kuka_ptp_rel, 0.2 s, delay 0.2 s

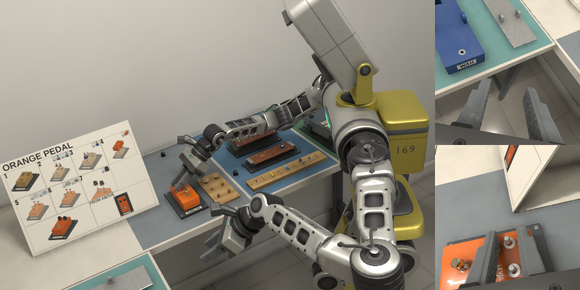R joints 38 34 -42 95 -140 52 10, 591 -131 61, 68 39 -62, 50 -87 1, 22. L joints 83 84 -90 137 -136 55 60, 438 277 162, 73 -10 -68, -14 -99 0, 39. Torso joints 431. Base. Camera 255 1098 982, 12 -84 -53, -99 -6 -14

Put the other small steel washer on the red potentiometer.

R: GRIP(27.2)
